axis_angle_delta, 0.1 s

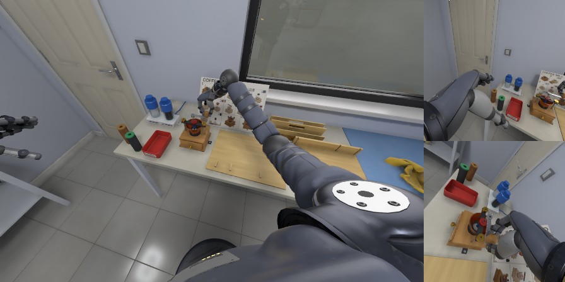R 663 -240 228, 2 -1 -100, 82 57 1, 17, tips 15 25 124, 24 57 125, 6 58 125, -10 43 56, -22 41 51. L 541 297 401, 28 -70 -65, -95 -12 -28, 96, tips 15 12 123, 21 -106 124, 4 -106 125, -13 -107 122, -28 -104 102. Base. Head -24 49. Camera 122 -32 674, 60 -27 -75, -41 -91 0

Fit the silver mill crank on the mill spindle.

right position: 0.0 0.0 -0.9; rotation: -0.06 -0.18 0.98 0.6; gripper: 0.2; thumb: 0.2 2.3 -0.7; index: -0.3 -1.2 -0.5; middle: -0.1 -1.0 -0.5; ring: 0.0 0.0 0.0; little: 0.0 0.0 0.0
left position: 0.0 0.0 0.0
base: 0.0 0.0 0.0
